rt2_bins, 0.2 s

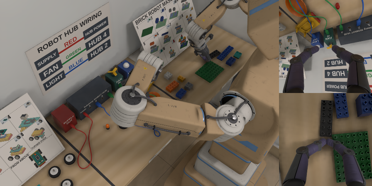R 378 -277 18, -9 -44 -89, -98 19 0, 0, tips 0 -6 146, 0 8 146. L 472 197 192, 54 -23 -81, 39 92 0, 30, tips 0 24 146, 0 -23 147. Base. Camera -92 805 1152, 40 -47 -78, -76 -65 -1

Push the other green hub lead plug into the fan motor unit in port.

0 128 124 128 128 129 130 255 128 128 128 128 128 128 128 128 128 128 128 128 195 128 128 128 128 128 128 128 128 128
